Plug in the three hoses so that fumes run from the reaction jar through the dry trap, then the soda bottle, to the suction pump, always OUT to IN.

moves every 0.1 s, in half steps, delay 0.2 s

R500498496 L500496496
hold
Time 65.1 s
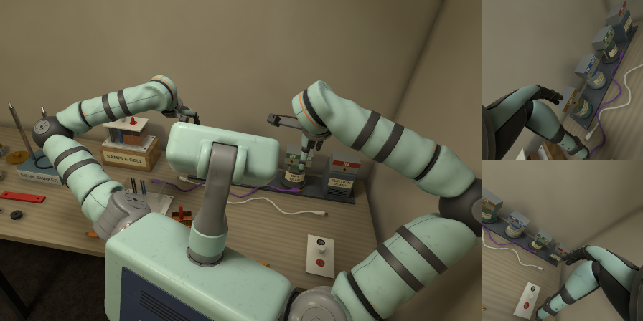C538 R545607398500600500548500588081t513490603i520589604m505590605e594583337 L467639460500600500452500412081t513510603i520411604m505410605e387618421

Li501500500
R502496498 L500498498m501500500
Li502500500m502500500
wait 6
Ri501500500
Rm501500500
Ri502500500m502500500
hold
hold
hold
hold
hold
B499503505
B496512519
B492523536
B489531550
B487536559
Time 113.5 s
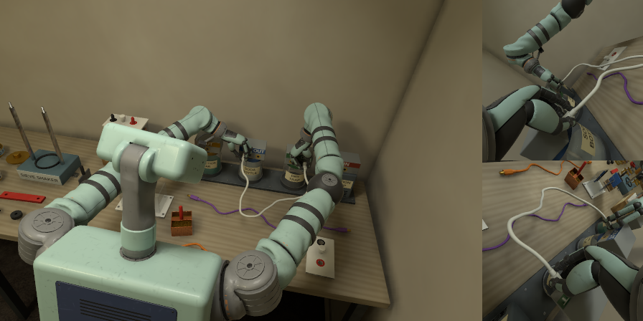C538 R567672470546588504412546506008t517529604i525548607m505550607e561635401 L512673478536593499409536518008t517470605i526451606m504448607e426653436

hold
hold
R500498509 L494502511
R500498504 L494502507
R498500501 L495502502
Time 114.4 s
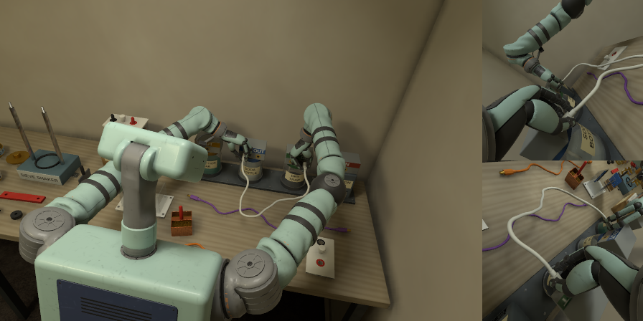C538 R566673470547588504412546506008t517529604i525548607m505550607e563635399 L512673478536593499408536518008t516470605i525451606m503448607e423654436

hold
Rt500529486i492483492m499482490 Lt501472486i492517493m501519490
Rt498515494i494492496m500492495 Lt499485494i494507497m501510494
Rt497499499i496505499m500503498 L496498502t498502499i497497499m502499497
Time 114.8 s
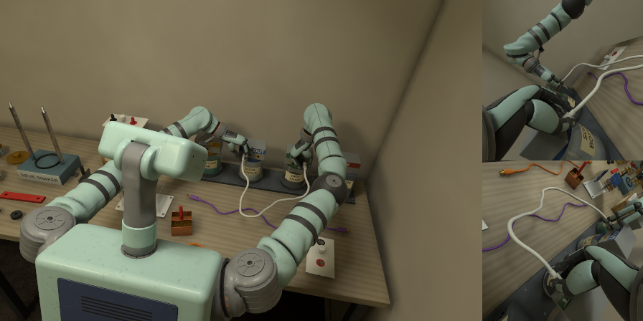C538 R566673470547588504412546506008t516528604i524548607m506550607e564635398 L513673478536593499408536518008t516470605i524452606m503449607e423654436

Rt496494500i497509499m500507499 Lt498508500i497492499m502495498
Rt497493500i498508499m500507499 Lt497509500i498492499m502495499
R496496500t497493501i498506499 Lt498507500i498494499m501495499
Rt499497500i499502500m499502500 Lt499502500i499498500m501498500
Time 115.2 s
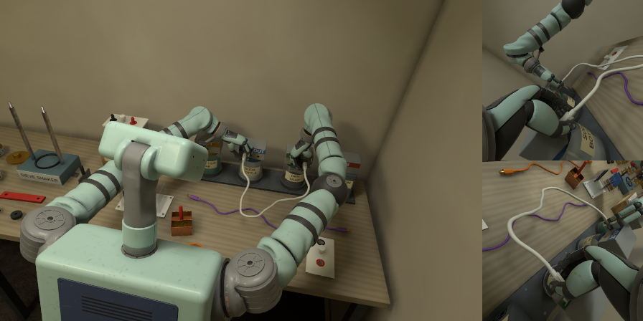C538 R567673470547588504412546506020t513524604i521556605m506556605e564635398 L513673478536593499408536517020t513477604i521444605m505444605e423654436

R498494495
Rt501501500 Lt500499500i500501500
R497496497i500499500 Lm500501500
L495496498
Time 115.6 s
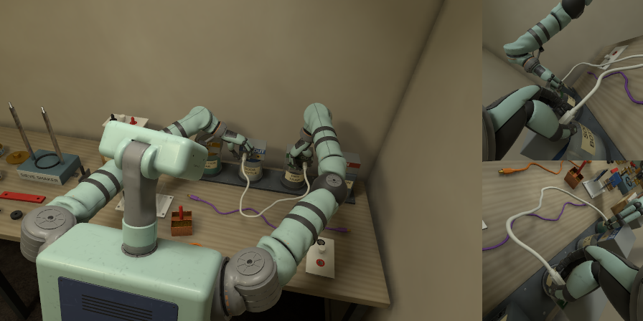C538 R567673470547588504412546506024t512521604i520558605m505558605e564635398 L513673478536593500408536517024t512479604i520442605m506442605e423654436

R495492498 L495492498
R492478492t500497500i500503500m500503500 L494480492t500504500i500497500m500497500
R489460485 L489462485
R491448474500502500500 L487446475500498500500t500503500e480476509
R498440460503506501500 L488438462498494501500
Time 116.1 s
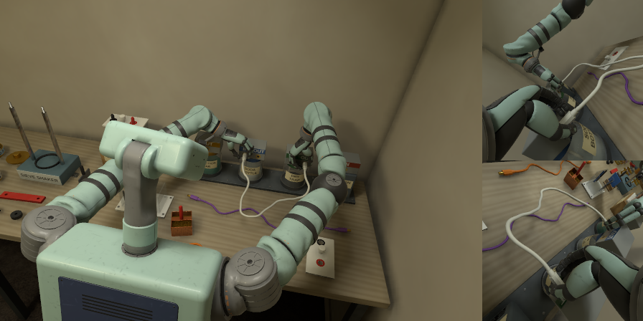C538 R566670470547588504412546506027t513520605i520559605m505559605e564633397 L512670478536593500408536517027t512480604i520441605m506441605e421653437

R509452455505514502500 L482452460497486503500
R517478460507526506500 L473480468498476505500
R522500466508532509500 L467502480499470507500
R524510470510534509500 L468512486497470508500
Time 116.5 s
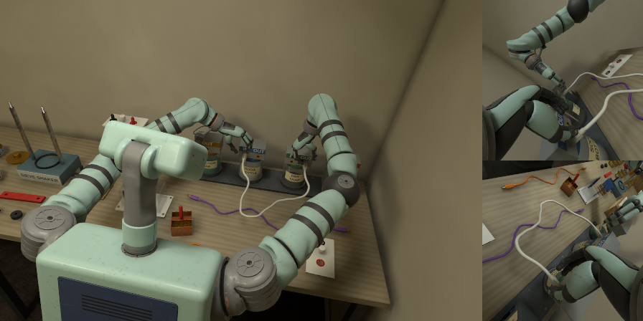C538 R568660460545589502412544518030t513518605i520560605m505561605e572629388 L508660470533594503406533506030t512482604i520440605m506440605e410648439

R523512473512534508500 L469512489496472506500
R523512473512534508500 L471510489496472506500
R522510471510534509500 L470510487497472508500
R524512470510534507500e522500451 L468510488499474507500
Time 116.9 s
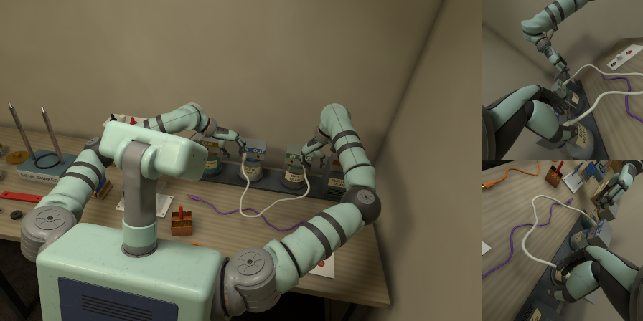C538 R573663455539592499418536544030t513518605i520560605m505561605e580630377 L502663468527596508405528484030t512482604i520440605m506440605e400646440

R523512473511534506500 L469512489499472507500
R523510473512534508500 L472512491497472508500
R525512472510534509500 L471510489497472508500
R525512472510534509500 L471510489499472507500
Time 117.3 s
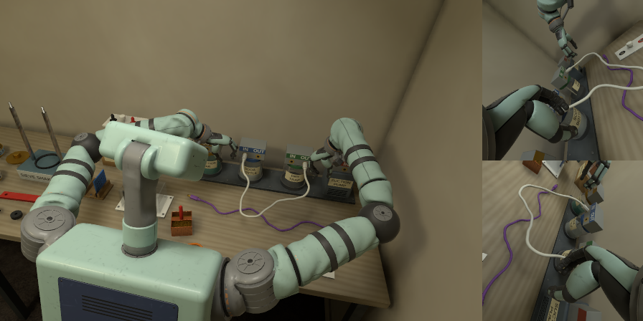C538 R578666449534594497429528564030t513518605i520560605m505561605e585630364 L496666466521597511409524466030t512482604i520440605m506440605e393642440

R523510473512534508500 L471510489499472507500
R522512471511534506500 L469510489497472508500
R522512471510532507500 L471512489497472508500
R523510473510532509500 L472512491497472508500
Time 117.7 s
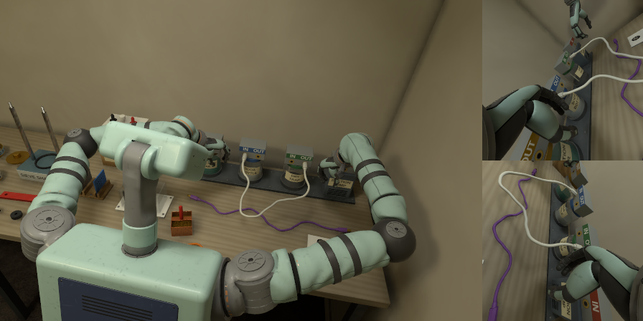C538 R584669444527596497447518583030t513518605i520560605m505561605e588629353 L490669464513598513417518447030t512482604i520440605m506440605e390638439

R525512472512534508500 L472512491497472508500
R525512472511534506500 L469512489499470507500
R524512470510534507500 L467514488499468507500
R524516470510534509500 L465518489497466508500
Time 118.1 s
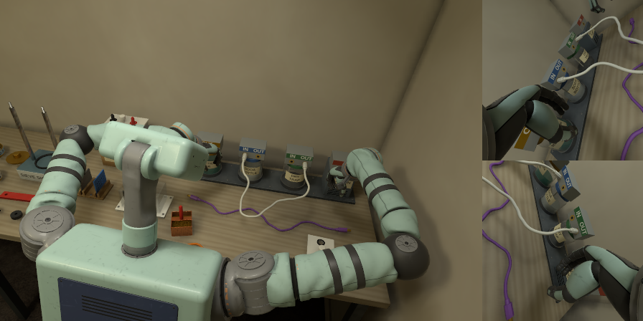C538 R590673438521598499470508595030t513518605i520560605m505561605e588627342 L483673462504599513430513429030t512482604i520440605m506440605e390634438

R527526471512534508500 L460528489496466511500e505482498
R531538471511532506500 L457540491498466510500
R532550477509526505500 L457554497499472507500
R532566484505516502500 L462568503498482505500
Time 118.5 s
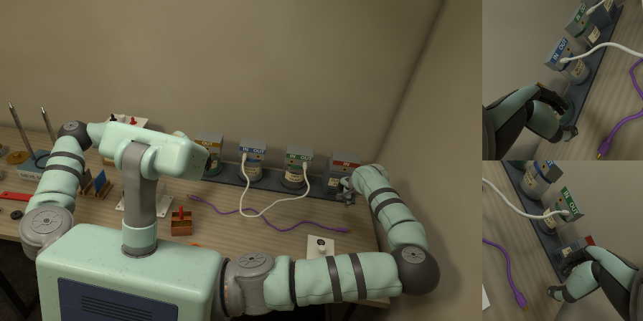C538 R597680431514599503498497600030t513518605i520560605m505561605e587625334 L474680459494599511453507412030t512482604i520440605m506440605e390631438

R526568491503508501500 L470570507
R520554496 L477556508
R512532497 L485534505
R503512497 L493512499500500500500
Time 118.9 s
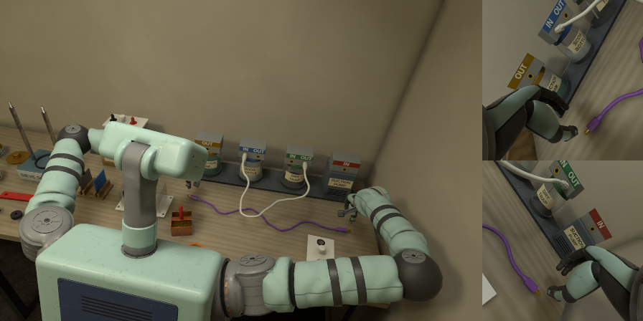C538 R603695429512599504507495600030t513518605i520560605m505561605e588627335 L467695461491599509460505408030t512482604i520440605m506440605e387638439

hold
hold
hold
hold
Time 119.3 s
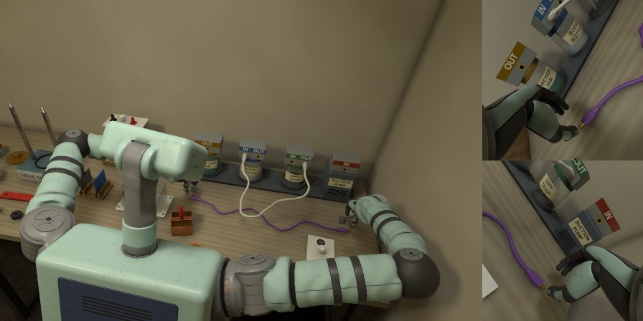C538 R604697429513599504507495600030t513518605i520560605m505561605e588627336 L466697461491599509460505408030t512482604i520440605m506440605e387639439

hold
R497494499 L499498498
hold
hold
hold
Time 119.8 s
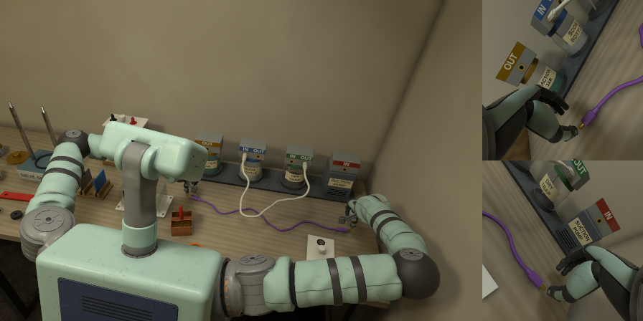C538 R604696429513599504507495600030t513518605i520560605m505561605e588627336 L467697461491599509460505408030t512482604i520440605m506440605e387640439

R480512500498500496500 L514512492502500504500
R461528502499500492500t500502500i500498500m500498500 L529526485503500507500t500498500i500502500m500502500
R463534501t500505500 L527532486502498505500t501496500i500501500
R474532500500500496500t500501500 L519532489503498503500t500498500
R484528498 L508532494503500501500t500496500i500501500m499502500
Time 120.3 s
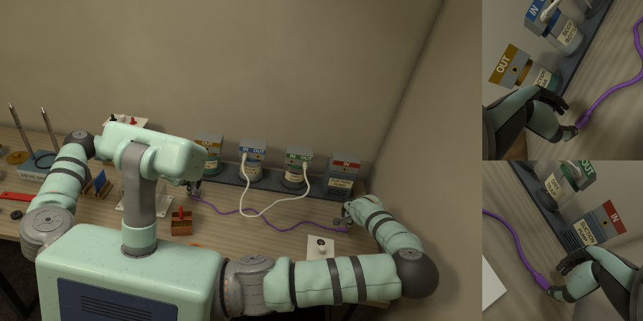C538 R598702430516599504507495600027t513520605i520559605m505559605e588629337 L471702459487599510461504408027t513480604i520441605m506441605e394642440

R493524499t500499500 L500526496t500501500m499500500
R496512500 L497512497t500501500
Lm500499500
Rt501505500i500495500m500495500 L498506501t500498500i500504500m500505500
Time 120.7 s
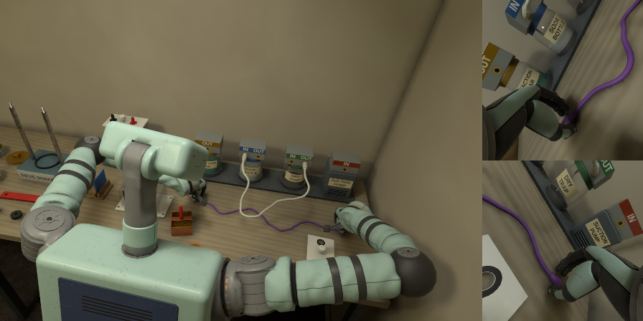C538 R597707430518598504507495600026t512520604i520558605m505559605e589631339 L473707458486598512461505408024t512478604i520441605m505442605e397646440

Lt500498501m500505500
Ri500495500m500495500 Lt501498501i500504500m500505500
Rt501505500i500495500m500495500 Lt501497501i500504500m500505500
R501504502t501505500i500495500m500495500 Lt501496500i500504500m500505500
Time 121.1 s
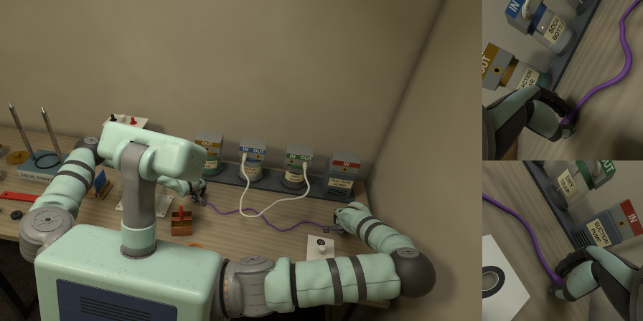C538 R596707429518598503507495600020t511522605i520554605m505555605e589631339 L473707458486598511460505408019t512477604i520445605m505446605e397646440

Rt501506500i500495500m500495500 Lt501495500i500504500m500505500
Rt502507500i500494500m500495500 Lt501496500i500504500m501500500
R503504501t502508499i500494500m500499500 Lt501499500i500504500
Rt502504499i500494500m500501500 Li500505500
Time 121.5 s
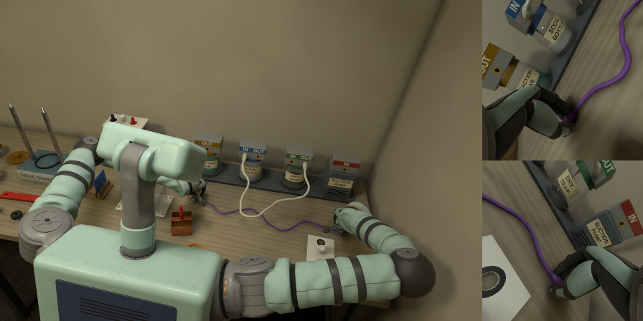C538 R596707429518598503507495600014t511523605i520548606m505549606e589631339 L473707458486598511460505408013t512476605i520449605m505450606e397646440

Rt502510497i499498498m500497498
Rt502515496i499497498m500493497 Lt501492498i500501499m499503499
Rt503519494i498495497m500492497 Lt502486497i499502498m499506498
Rt503518495m500493497 Lt502482495i499504498m499507497
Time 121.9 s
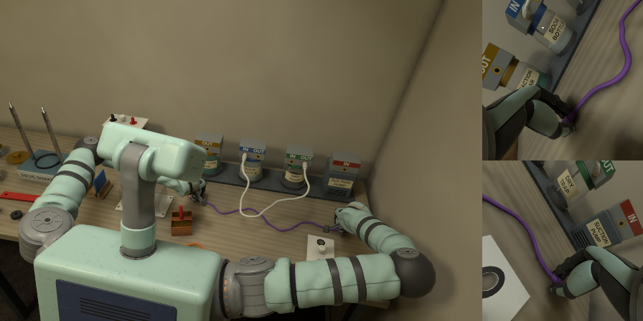C538 R596707429518598504507495600010t511524605i520546605m505549605e589631339 L473707458486598511461505408013t512476605i520453606m506450605e397646440

Li499505498
R500494500500498500500 L496496502i499506498
R500476500 L497480499500502500500
R496458495502492499500t502514496m499493497 L501462493500508500500t502486496
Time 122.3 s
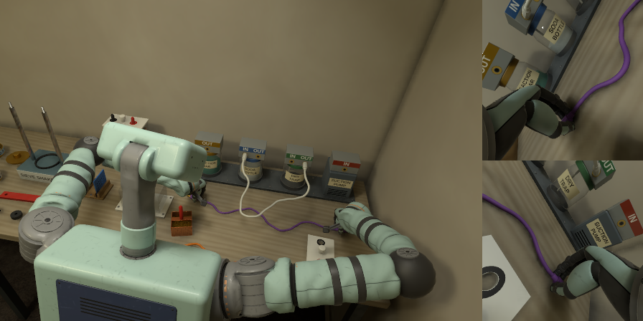C538 R596707429517598504506495600010t511525605i519546605m506549606e589631339 L473707458486598511460505408010t512473604i520452605m505450605e397646440

R488448483502484499500t502512497i499495498m499494498 L504450479502516499500t501490497i499504498m500505498
R482450475500478500500 L506450469502522499500
R482458475499474498500m499494497 L510456467500524500500
R482466479500472500500t502514496i499493498m500493497 L511466469500524500500
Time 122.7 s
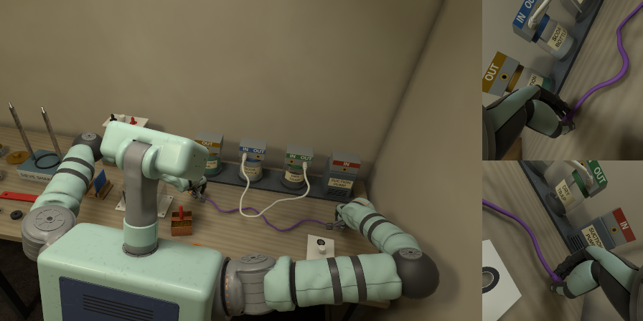C538 R595698427517598506495495600010t512526605i520547606m505549606e587626333 L474698455488598513451505413010t512473605i520452605m505450605e395641440

R482470479500472500500t502515495i499492497m500492496 L512470468500526500500
R481474478500472500500t502517495 L511476469500526500500
R479478477500472500500 L507482471500522500500
R477474477500472500500 L508478473499520498500
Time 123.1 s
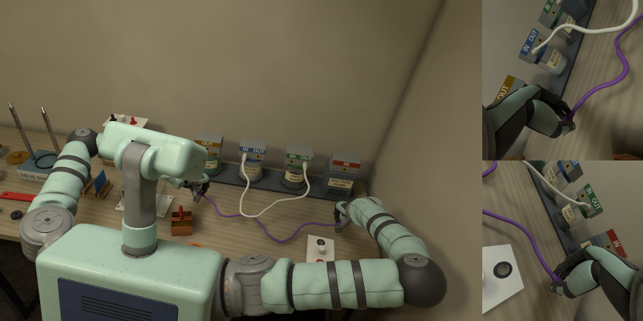C538 R591691422516598509474495596009t512526605i520546606m506549605e585622328 L477692448490598516435505425010t512474605i520452605m505450605e393638439

R477466482498472501500t502513496i499495498m499494498 L508464473499524498500
R476450491498476501500t502515496i499494498e500506489 L504446479498522501500
R478430501500482500500t502516495m499493497 L497430488498516501500e485458491
R479418507500488500500t502517494i498492497m499492496 L492420497500512500500e480456489
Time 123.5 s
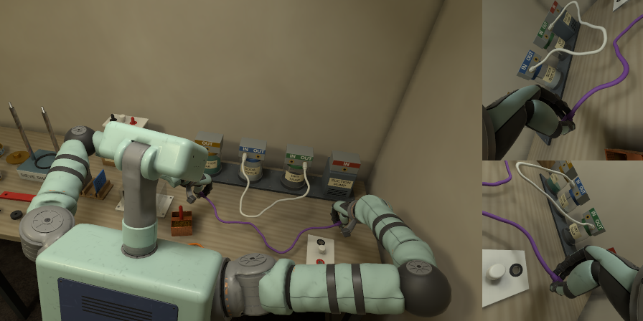C538 R587684419514598512455495589010t512526605i521547606m506549606e584621324 L479684443493598517423505437010t512474605i520452605m505450605e392634439

R478416510498490501500t502515496i498493498 L492416501500512500500e479456487
R480426509498490501500t502513496i498494498m500493497 L493426503499510498500e486468489
R485442506500492500500 L495442502499506498500
R491462504 L496462500500504500500
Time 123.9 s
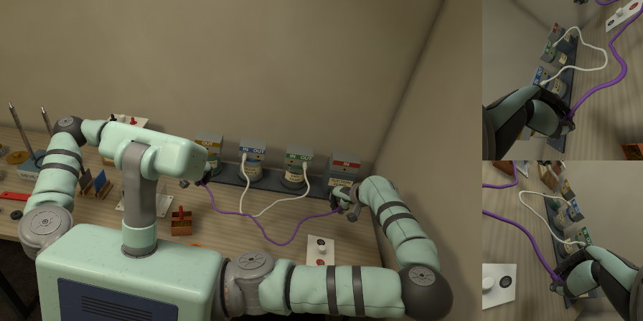C538 R582667420513598513447496585010t512526605i521547606m505549606e584621324 L478667443495598517417505444010t512474605i520452605m505450605e387624436

R496482500501498502500 L497482499
hold
R497496499
hold
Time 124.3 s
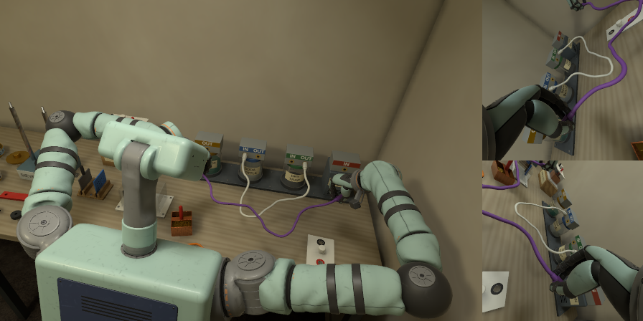C538 R581662421512598513445495584010t512526605i520547606m506549606e584621324 L478662443495598517416505445010t512474605i520452605m505450605e387622435

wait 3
R498498496
hold
R497498499 Lt500490497i499504499
hold
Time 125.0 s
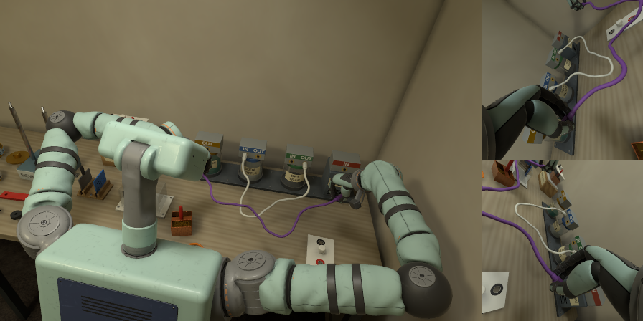C538 R581662421512598513445495584010t512526605i520547606m506549606e584621324 L478663443495598517416505445010t512474605i520452605m505450605e387622435

hold
hold
R496496500499498498500 L497496499500502500500
R481496512496488495500 L496496506498512501500
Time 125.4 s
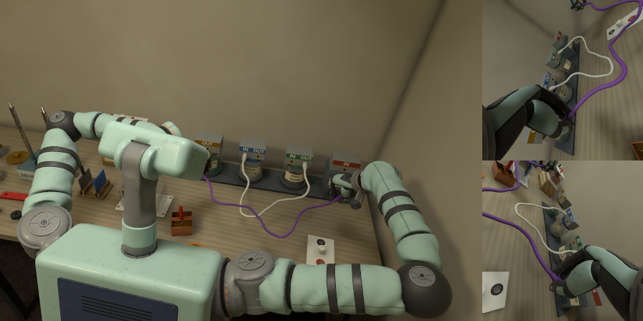C538 R581662421512598513445495584010t512526605i520547606m506549606e584621324 L478663443495598517416505445010t512473605i520451605m505450605e387622435

R469496529492476492500 L494498516497522499500
R462496538490472491500 L493500523497526499500
R460498539488470492500 L493498525496528500500
R460498537490470491500 L494496522496528500500
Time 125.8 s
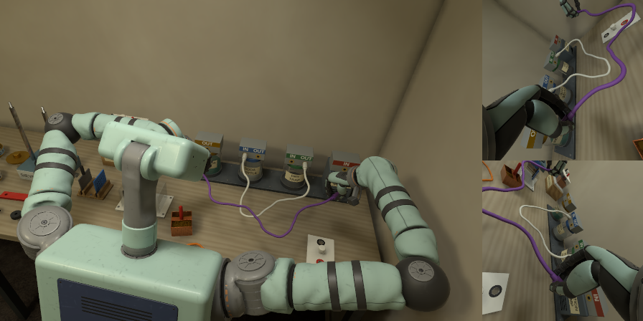C538 R576662426515598510433502574010t512526605i520547606m506549606e587623333 L477663446497599516410504457010t512473605i520451605m505450605e383626435

R459496536490470491500 L496496521497528499500t500488496i499506498m500507497
R459496536490468491500 L496496521497528499500t500487496
R460496537490468491500 L494498522496530500500t500486496
R460496537490470491500t501515495i498493497m499493497 L494498522496530500500i499506498
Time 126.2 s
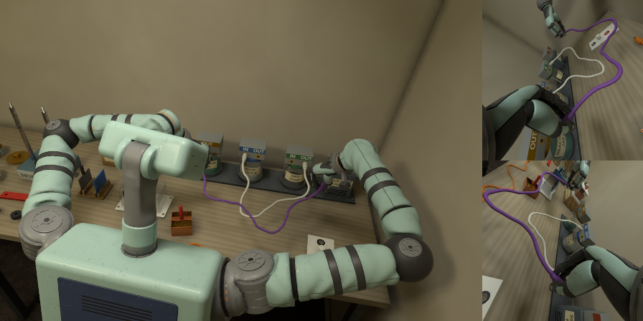C538 R569663434519598506420512559010t512526605i520547606m506549606e588627350 L477662451500599514403503475010t512473604i520452605m506450605e381632436

R460498537489470490500t502517495i498492497m499492497 L494498522498528501500
R460500537489470490500t501515495i498493497m499493497 L495500524498530501500
R460500539490470491500t502517495m499492497 L495500528496532500500
R462506543490470491500i498492497 L496506535496532502500
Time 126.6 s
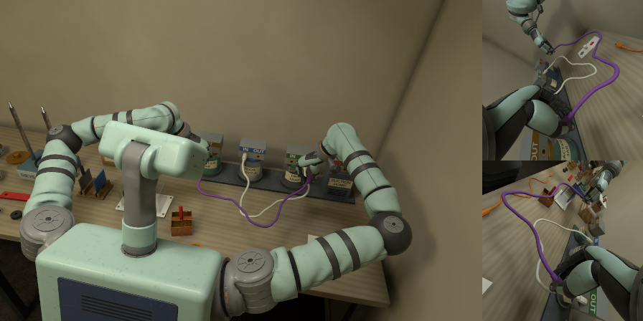C538 R559663443526597503409523533010t512526605i520547606m505549606e584629367 L476663457503599510400502501010t512473605i520452605m506450605e383637437

R466512548490472491500m500492496 L497512538498530501500
R478522549493480494500 L501522541497522499500
R489532549496488495500 L504530544500514500500
R499532542e468516551 L505532541
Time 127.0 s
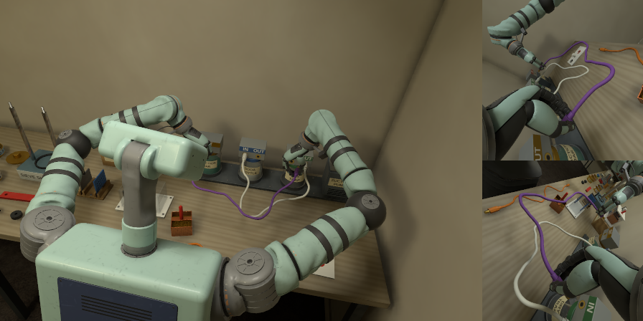C538 R553665453530595501405530514009t513526605i519547606m505548606e576632383 L476665465504600507402503521010t512473605i520452605m506450605e389642439

R505526537e472514541 L505528537
R505514531e474512535 L504514533500500500500
R502502525 L502502525t500489497i499505499
R501496513t501515495i499492497m499493497 L501496513502500499500t500491497i499504498m499506497
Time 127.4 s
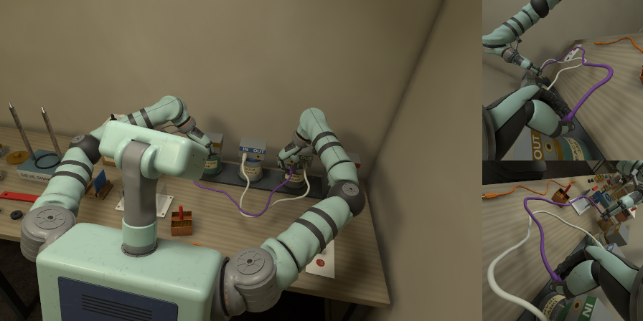C538 R553673462531595501405531510009t513526605i519547606m506548606e570634392 L477673474504600506403502525010t512473605i520452605m506450605e395646440

Rt500513497i499493498m499494498 Li499504498
R498496496 Lt500490497
Rt500513496 Li500504499m500505498
Rt500514496m500493497
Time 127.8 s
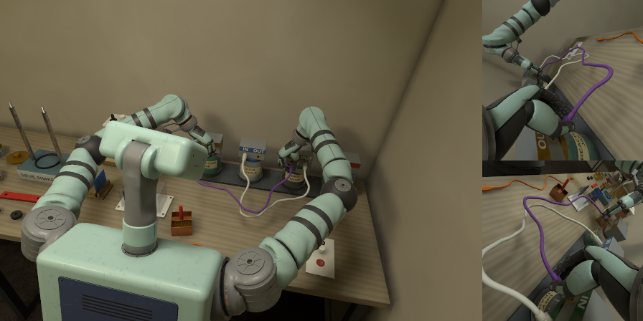C538 R553673465531595501406531510010t513526605i520547606m505549606e569634393 L477673477504600506403503525010t512474605i519452605m505451605e397646440

R497498499500498500500 L497498499
R497496499498494501500 L500498500498502501500
R497494499496488502500 L500498500496502502500
R498494501496486502500 L500496500496502500500
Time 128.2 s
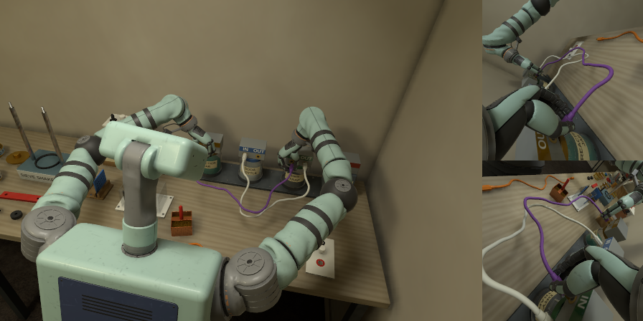C538 R553673465531595501405531509010t513526605i520547606m506549606e568635394 L477673477504600506403503526010t512474605i520452605m506450605e397646440

R498494501496488500500 L501498502496502500500
R498496501 L502498504498502501500
R499496503 L500496504
R500496504500498500500 L498496505
